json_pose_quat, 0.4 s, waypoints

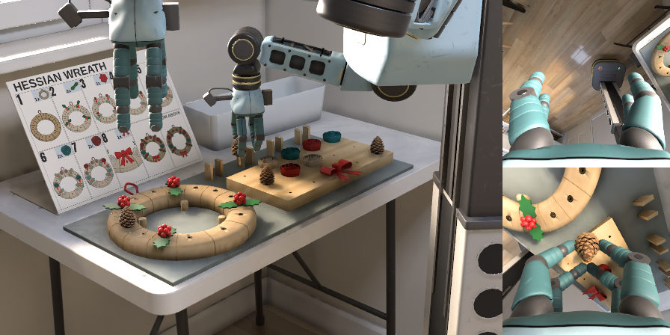R 271 -374 127, 0 -1 -100, 13 -99 1, 27, tips 18 -20 131, 19 23 131, -19 7 127, -19 -5 126. L 428 306 442, 0 0 -100, 0 -100 0, 112, tips 19 66 131, 19 -66 131, -19 -66 131, -19 66 131. Base. Camera 341 1297 754, -4 -93 -37, -100 5 -1
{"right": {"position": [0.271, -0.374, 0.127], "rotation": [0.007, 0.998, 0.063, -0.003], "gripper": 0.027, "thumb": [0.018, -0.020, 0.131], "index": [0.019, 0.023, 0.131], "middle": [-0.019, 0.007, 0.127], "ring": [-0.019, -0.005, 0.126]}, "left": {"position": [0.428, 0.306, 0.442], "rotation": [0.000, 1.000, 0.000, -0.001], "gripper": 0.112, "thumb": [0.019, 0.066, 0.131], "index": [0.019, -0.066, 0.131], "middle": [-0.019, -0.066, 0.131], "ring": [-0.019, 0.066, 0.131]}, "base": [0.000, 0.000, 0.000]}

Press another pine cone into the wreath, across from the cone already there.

{"right": {"position": [0.318, -0.339, 0.122], "rotation": [0.006, 0.998, 0.063, 0.001], "gripper": 0.012, "thumb": [0.019, -0.008, 0.127], "index": [0.018, 0.001, 0.123], "middle": [-0.019, 0.003, 0.125], "ring": [-0.019, -0.001, 0.125]}, "left": {"position": [0.428, 0.307, 0.442], "rotation": [0.001, 1.000, 0.000, -0.001]}}
